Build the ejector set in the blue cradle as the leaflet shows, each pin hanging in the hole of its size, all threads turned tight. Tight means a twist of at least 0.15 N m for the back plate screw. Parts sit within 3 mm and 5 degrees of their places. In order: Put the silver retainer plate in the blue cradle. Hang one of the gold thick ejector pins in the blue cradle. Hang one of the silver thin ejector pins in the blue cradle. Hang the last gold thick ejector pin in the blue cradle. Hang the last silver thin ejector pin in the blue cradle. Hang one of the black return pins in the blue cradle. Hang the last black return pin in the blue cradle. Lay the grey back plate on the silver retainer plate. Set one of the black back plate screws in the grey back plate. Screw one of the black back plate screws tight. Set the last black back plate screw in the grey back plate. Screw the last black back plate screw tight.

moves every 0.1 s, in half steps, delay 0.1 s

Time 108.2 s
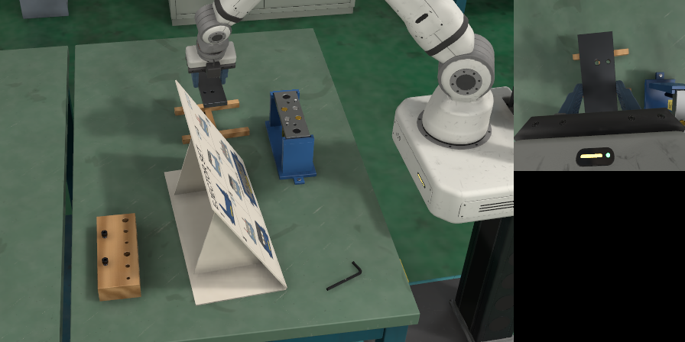C542 R476804676492593537598500521056e545686643

R605490460500504500500
R606496459499506498500
R605498460500506500500
R593504464502504499500
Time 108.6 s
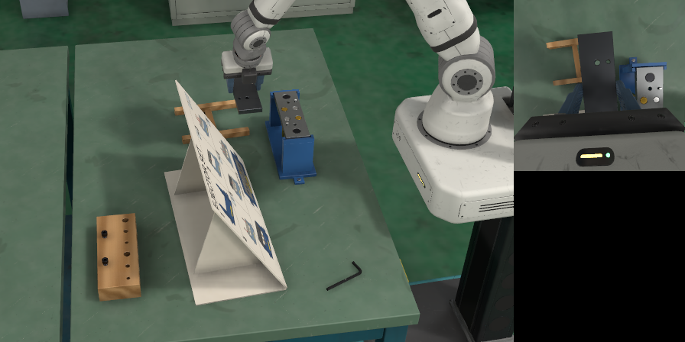C542 R497803667493593537598501517056e557676638

R579508469502504499500
R552512479
R529512489
R511506495
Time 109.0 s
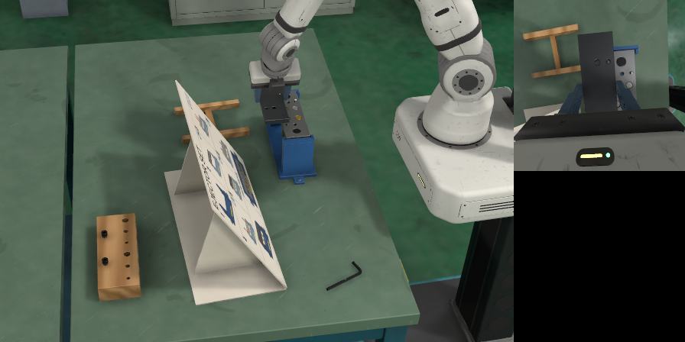C542 R511805662494592538599500515056e563672635

hold
R502494499500500500500
hold
hold
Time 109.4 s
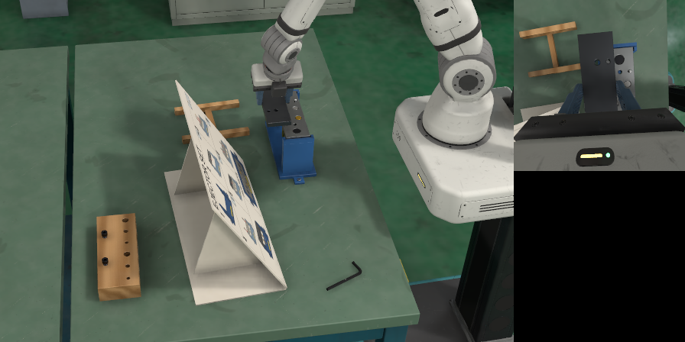C542 R512806662494593537599500515056e563672635

R512494496
R524494492
R537496490
R542496489
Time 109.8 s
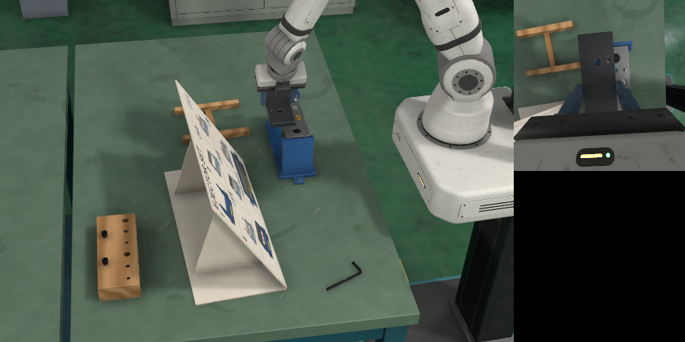C542 R515806661494593537599500515056e564671634

R536498491
R525498494
R519502496500500500500
R515504497
